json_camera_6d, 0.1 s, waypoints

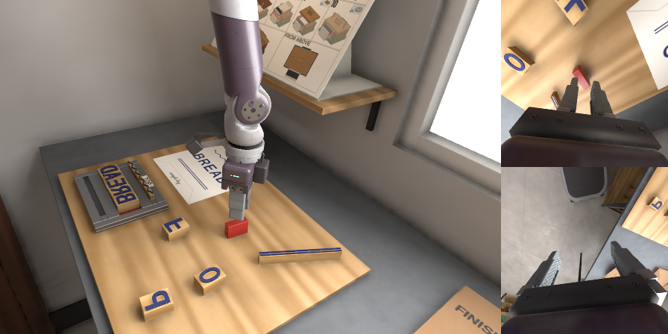R -226 142 174, -7 84 54, 40 -47 78, 94. L -22 80 685, -8 84 54, 25 -51 82, 26. Base. Camera 514, 6 -84 -54
{"right": {"position": [-0.226, 0.142, 0.174], "rotation": [-0.912, -0.269, 0.309, 0.404, -0.471, 0.784], "gripper": 0.094}, "left": {"position": [-0.022, 0.080, 0.685], "rotation": [-0.966, -0.196, 0.166, 0.246, -0.513, 0.823], "gripper": 0.026}, "base": [0.000, 0.000, 0.000]}

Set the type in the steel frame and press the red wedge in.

{"right": {"position": [-0.226, 0.142, 0.174], "rotation": [-0.912, -0.269, 0.309, 0.404, -0.472, 0.783], "gripper": 0.094}, "left": {"position": [0.073, 0.119, 0.642], "rotation": [-0.997, -0.041, -0.068, -0.035, -0.544, 0.838], "gripper": 0.026}, "base": [0.000, 0.000, 0.000]}
